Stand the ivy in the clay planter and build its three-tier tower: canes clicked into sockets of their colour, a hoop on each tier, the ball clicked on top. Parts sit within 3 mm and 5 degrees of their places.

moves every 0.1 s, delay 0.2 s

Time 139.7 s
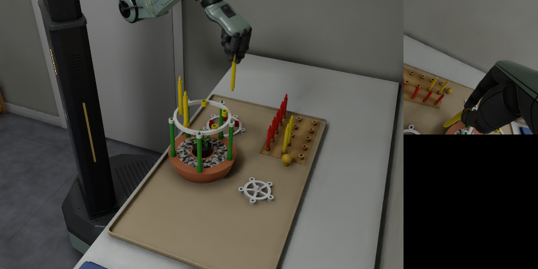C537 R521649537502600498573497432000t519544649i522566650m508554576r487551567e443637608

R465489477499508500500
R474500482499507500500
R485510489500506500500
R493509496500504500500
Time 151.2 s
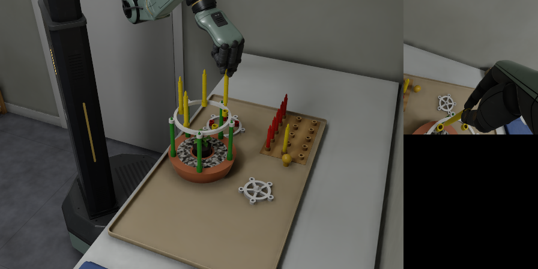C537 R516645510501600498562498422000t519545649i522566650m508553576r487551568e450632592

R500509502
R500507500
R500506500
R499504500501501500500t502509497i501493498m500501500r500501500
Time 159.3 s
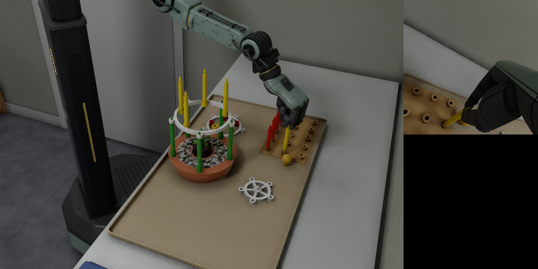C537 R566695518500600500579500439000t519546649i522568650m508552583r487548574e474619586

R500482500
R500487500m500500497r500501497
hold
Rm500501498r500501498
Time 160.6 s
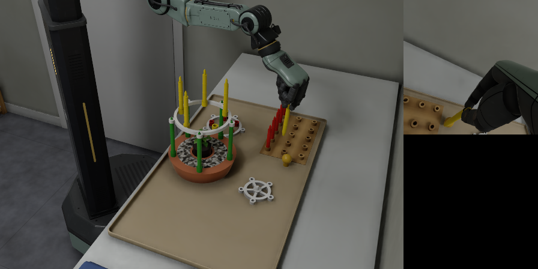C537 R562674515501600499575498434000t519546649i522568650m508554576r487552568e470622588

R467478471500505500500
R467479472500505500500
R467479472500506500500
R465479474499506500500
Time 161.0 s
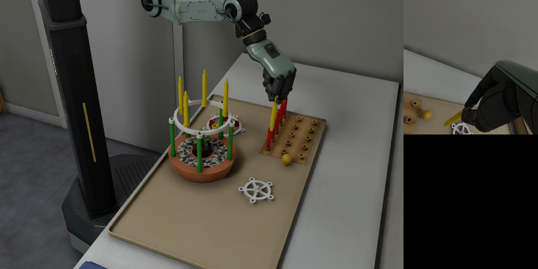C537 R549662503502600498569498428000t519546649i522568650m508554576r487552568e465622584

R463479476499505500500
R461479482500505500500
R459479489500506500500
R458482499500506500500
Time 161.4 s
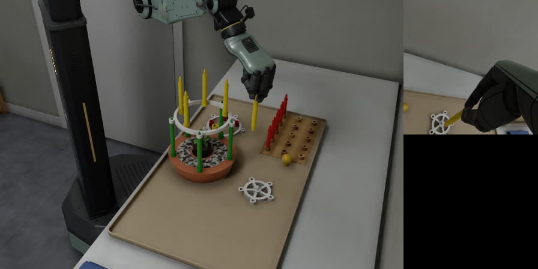C537 R533652491502600497563496422000t519546649i522568650m508554576r487552568e460622579

R459486508500505500500
R467493511500505501500
R477501509500504501500
R488503505
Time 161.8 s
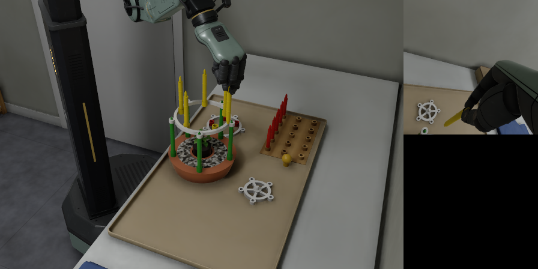C537 R514644489503600497556495417000t519546649i522568650m508554576r487552568e452626581

Rt502507498m500500499
hold
hold
R500506502
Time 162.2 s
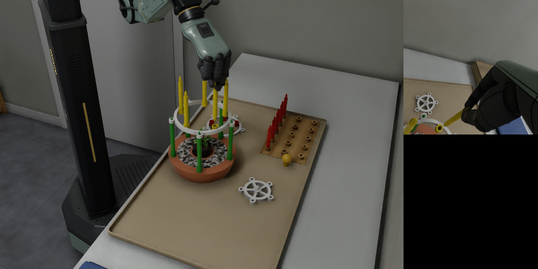C537 R508644492503600496553496415000t520546649i522568650m508554576r487552568e449628584

R500511504501501500500
R501511503
R501509502
R500509501
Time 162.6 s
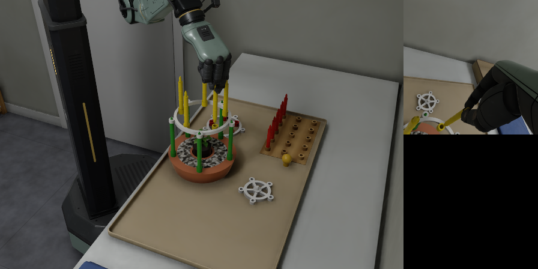C537 R508647493502600497553496415000t520546649i522568650m508554576r487552568e449629585

R500508500
hold
hold
hold
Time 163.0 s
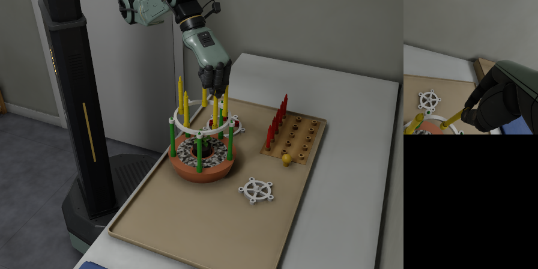C537 R508651493502600498552497415000t520546649i522568650m508554576r487552568e448629586

R500505500t502511496i502489496m500500501
R500510500t502515495i502486495
R499511501i502485495
R499512501
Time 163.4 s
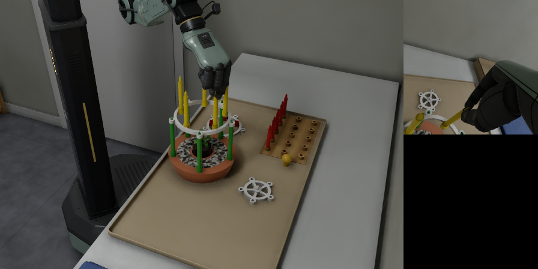C537 R508652493502600498552497415000t520546649i522568650m508554576r487552568e448630586

R499516501t503514495m500500499
R499519502t502514495
R500520502
R500518501t501511496i502488495
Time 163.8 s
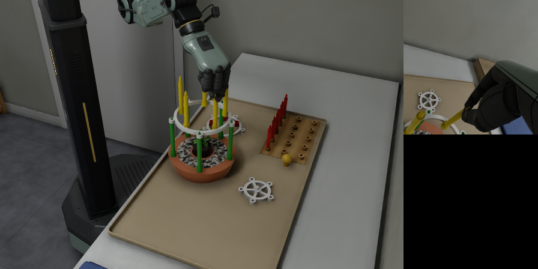C537 R508653493504600496552495415000t520548648i522568650m508554576r487552568e447630587

R500512500t501510497i502489496m500500501r500499500
R500506499t501507498i501492497m500499502r500499502
R500501499t501506498i501493498m500499504r500499503
R500496500
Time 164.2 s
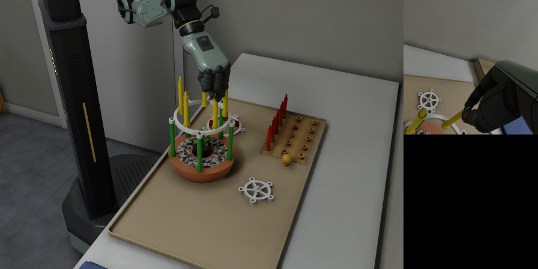C537 R508653493504600496552495415000t519547648i522567650m508554576r487552568e447630587

R500496500t501509497i502491497
Rt501510497i502490497
Rt501512497i502489497
Rt501513496i501489496m500500499r500500499
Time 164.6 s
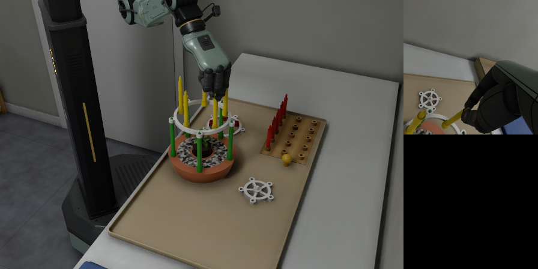C537 R508653493502600498552497415000t520546648i522567650m508553579r487551571e448630587

Rt501510497i501491497
R500501500t500503499i500497499r499500500
R500502500t500499500i501500500m500500501r500500501
Ri500501500
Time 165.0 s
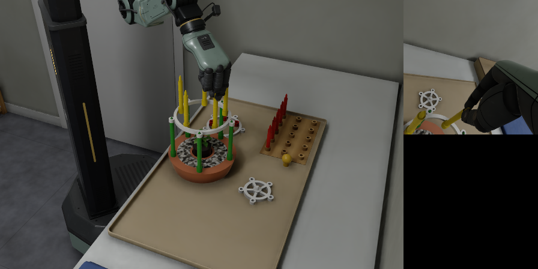C537 R508652493502600497552497415000t519546649i522567650m508553579r487551570e448630586

Rt500499500i500501500
Ri500501500
Rt500497499i500503499
R500499500t500493499i499506499m500500502r500499502
R500497500i499506500m500498504r500498505
R499493500t500496501m500498505r500499506
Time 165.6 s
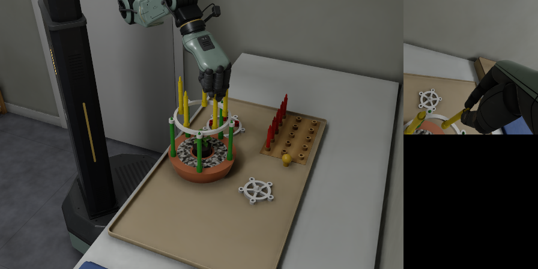C537 R508653493502600497552497415000t519543649i522569650m508553580r487551571e448630587

R499489501m500498505r500499505
R500488501m499500503r500499504
R500491500m499500503
R500495500m500501502
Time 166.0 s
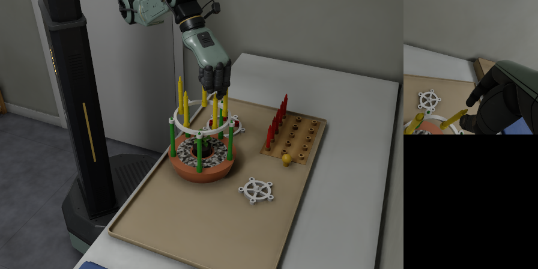C537 R508650493503600497552496415007t519537649i521575650m509551585r487549577e448629586

Ri499501500m500501502
hold
Rm500501501
hold
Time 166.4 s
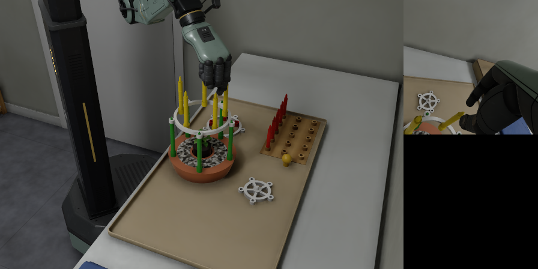C537 R508647493502600497552497415008t519537649i521576650m508552589r487548579e449629585

Rt500495501i499507502
Rt500480503i499523503
Rt500463501i499538500
R500500500t501459497i500538496
Rt500471495i500524495
Rt500485497
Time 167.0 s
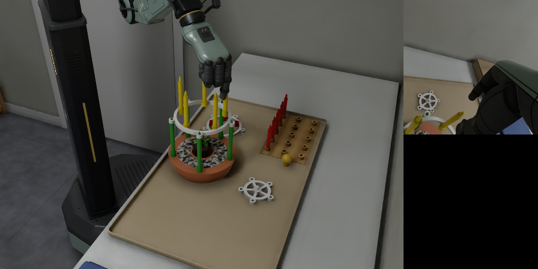C537 R508647493502600498552497415041t519516652i519601653m508552589r487548579e449629585

hold
hold
hold
hold
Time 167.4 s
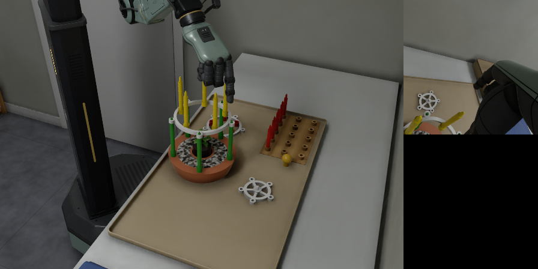C537 R508647493502600498552497415082t519487647i519624648m508552589r487548579e449629585

hold
R509494511t500505501i500496501
R519488522500501500500t500509501i500489502
R528487531500502500500t500511501i500487502
R533490538500502500500t500511500i500487501
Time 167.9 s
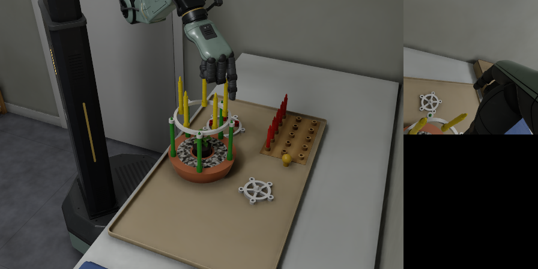C537 R511645496503600498552497415078t519490648i519622649m508552589r487548579e449629586

R533498541500502500500t500510500i500489500
R530507540500502501500t500510500i500490497
R526519537t500509499i500490491
R522531534500499500500t500510492i501490486
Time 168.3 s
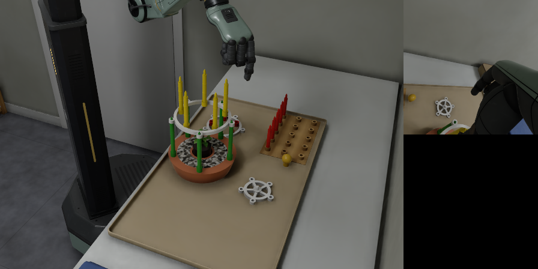C537 R525643513502600497549496413055t519504649i519604650m508552589r487548579e454630592

R517539531500498499500t501511484i502491484
R513542528500498499500t502510482i502492490
R509544527500497500500t502507488
R506544526t501506495i500497499
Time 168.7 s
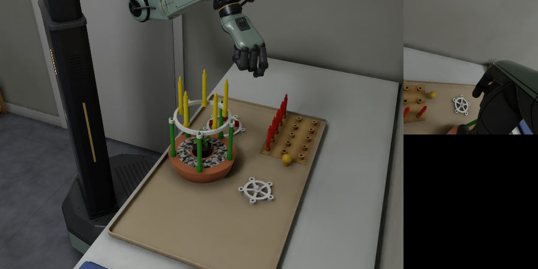C537 R534657528502600496550496414033t520519637i521590633m508552589r487548579e453634603

R501545526500500499500i501496500
R498544527500503499500
R493542528500509499500
R490539527499515500500t500503500
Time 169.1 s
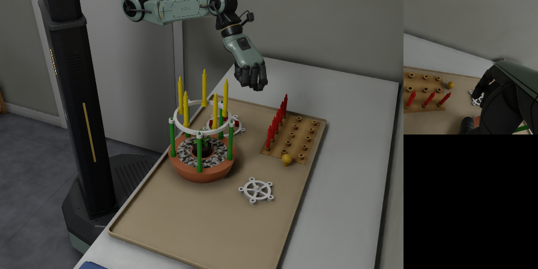C537 R535678539502600496551496414023t522526629i523585631m508552589r487548579e446637612

R487539527499518500500t500502500i500497499
R484538527500518500500t501500500i499500500
R481538527500518500500t501500500i499500500
R481537527499518500500t500501500i500501500
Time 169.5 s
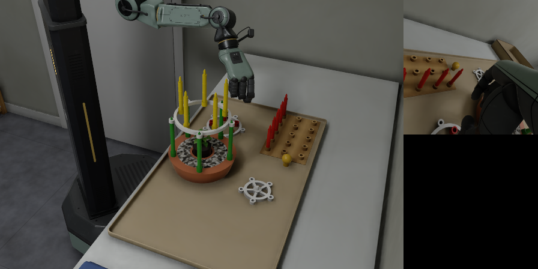C537 R530696552501600495530495405020t522528629i523582630m508552589r487548579e440639619

R481537527500517500500
R482535525500516500500
R487529517500512500500
R493523510500507500500
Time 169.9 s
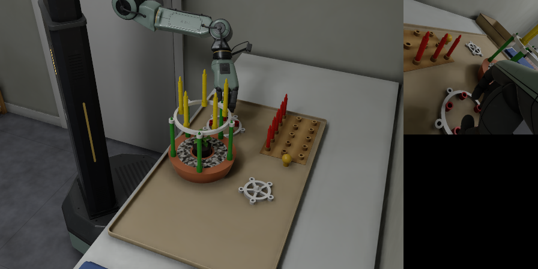C537 R522712564500600494504494400019t522529629i523583630m508552589r487548579e436640623

R497513504
hold
hold
hold
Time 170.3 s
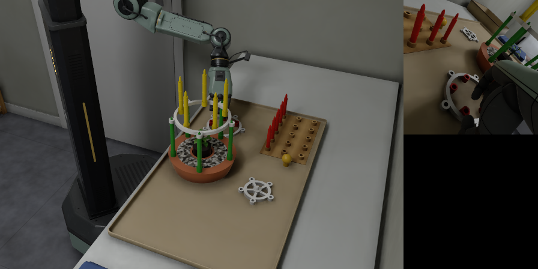C537 R519721568499600493494493400019t522529629i523583630m508552589r487548579e437640623

R500507501501500500500
R499514502
R499515502
R500512501
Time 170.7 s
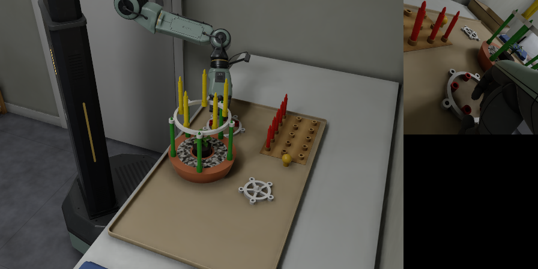C537 R519723568499600494494494400019t522529629i523583630m508552589r487548579e437640623

R500507500
hold
hold
Rt500502500i500498500
